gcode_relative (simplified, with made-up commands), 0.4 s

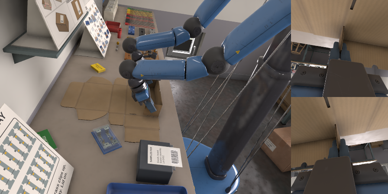R 425 -126 50, -56 0 -83, -1 -100 0, 7. L 427 106 52, -56 0 -83, 0 -100 0, 7. Base. Camera 575 788 623, -13 -79 -59, -99 4 15

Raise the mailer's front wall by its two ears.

T1 G91 G1 X-17.8 Y0.0 Z7.7 A0.2 B-18.1 C-0.2 S0.2
T2 G91 G1 X-17.1 Y0.8 Z7.7 A0.0 B-18.4 C0.3 S0.0
